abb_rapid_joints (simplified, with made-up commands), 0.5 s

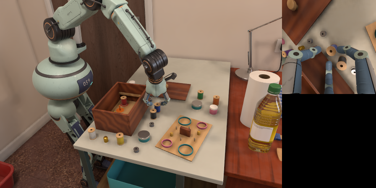R joints 19 53 77 23 61 40, 533 -113 867, -11 36 -93, 27 -89 -38, 45, tips 0 -30 146, 26 16 146, -27 15 146. Torso joints 303. Base. Camera 794 -931 1426, -33 79 -52, 94 34 -7
MoveAbsJ [19.4,52.6,76.7,22.7,60.7,39.8], v10, fine, tool0;
g_MoveTo 45.1;
Set_thumb [0.0,-30.2,146.1];
Set_index [26.4,15.7,146.2];
Set_middle [-26.7,15.1,146.3];
Set_torso [302.8];
Set_base [0.0,0.0,0.0];

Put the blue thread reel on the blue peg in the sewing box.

MoveAbsJ [19.1,55.7,75.7,23.0,58.8,38.7], v60, fine, tool0;
g_MoveTo 37.3;
Set_thumb [0.0,-26.2,146.1];
Set_index [23.4,13.7,146.2];
Set_middle [-22.6,13.1,146.3];
Set_base [-0.2,0.0,0.0];
